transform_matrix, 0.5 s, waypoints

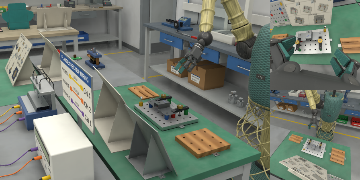R 660 -168 212, 73 9 -68, -23 -90 -36, 112. Camera 1745 1141 753, -48 -80 -37, -86 51 1
matrix: 0.646 -0.234 0.726 0.660 -0.422 -0.903 0.085 -0.168 0.636 -0.362 -0.682 0.212; gripper: 0.112

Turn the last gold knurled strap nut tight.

matrix: 0.647 -0.233 0.726 0.660 -0.422 -0.903 0.085 -0.168 0.635 -0.361 -0.682 0.211
